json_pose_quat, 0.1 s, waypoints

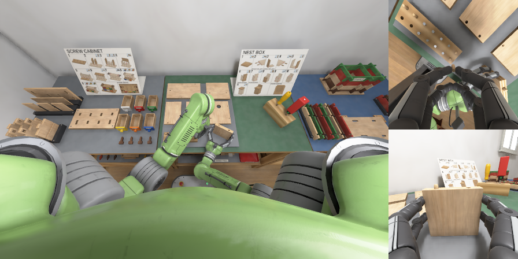R 403 -167 82, 87 -50 0, -50 -87 -1, 102, tips 18 -59 147, 18 59 147, -18 59 147, -18 -59 147. L 371 -25 147, 0 1 -100, 65 -76 -1, 3, tips 18 10 146, 18 -9 147, -18 -6 146, -18 6 146. Base. Head 0 65. Camera 92 -1 787, 42 0 -91, 0 -100 0
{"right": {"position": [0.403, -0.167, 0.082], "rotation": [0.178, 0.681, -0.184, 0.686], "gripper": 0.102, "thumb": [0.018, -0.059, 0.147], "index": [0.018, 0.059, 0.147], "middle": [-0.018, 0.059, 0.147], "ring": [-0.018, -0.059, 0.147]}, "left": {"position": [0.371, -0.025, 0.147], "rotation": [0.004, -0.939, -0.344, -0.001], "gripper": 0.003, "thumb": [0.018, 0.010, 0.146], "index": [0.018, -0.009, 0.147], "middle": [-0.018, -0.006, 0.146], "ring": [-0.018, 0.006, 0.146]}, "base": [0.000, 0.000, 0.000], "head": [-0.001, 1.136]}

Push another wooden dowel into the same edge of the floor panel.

{"right": {"rotation": [0.180, 0.680, -0.186, 0.686], "gripper": 0.088, "thumb": [0.018, -0.012, 0.141], "index": [0.018, -0.008, 0.130], "middle": [-0.018, -0.010, 0.128], "ring": [-0.018, 0.014, 0.127]}, "left": {"position": [0.375, -0.075, 0.162], "rotation": [0.000, -0.923, -0.384, 0.001], "gripper": 0.000, "thumb": [0.018, 0.002, 0.143], "index": [0.018, 0.002, 0.142], "middle": [-0.018, 0.002, 0.142], "ring": [-0.018, -0.002, 0.142]}, "head": [0.007, 1.132]}
